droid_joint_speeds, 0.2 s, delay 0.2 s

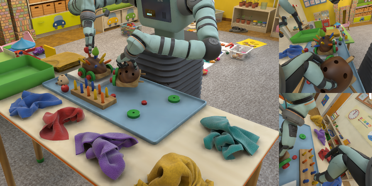R joints 84 36 -53 93 88 -88 56, 568 11 217, -1 0 -100, 77 64 -1, 36, tips 13 6 104, 13 72 105, 5 37 62. L joints 55 49 -40 101 122 -90 26, 446 103 113, -50 -12 -86, -46 87 15, 35, tips 13 -6 105, 11 -68 104, 5 -38 53. Torso joints 191. Base. Camera 1280 909 609, -66 -58 -47, -66 75 -1

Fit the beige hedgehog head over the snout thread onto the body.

[0.00, 0.00, 0.00, 0.00, 0.00, 0.00, 0.00, 0.56, 0.000, 0.000, 0.000, 0.000, 0.000, 0.000, 0.000, 0.000, 0.000, -0.51, 0.02, 0.29, -0.01, 0.15, 0.63, 0.18, 0.75, 0.000, 0.000, 0.000, 0.000, 0.000, 0.000, 0.000, 0.000, 0.000, 0.000, 0.000, 0.000, 0.00]
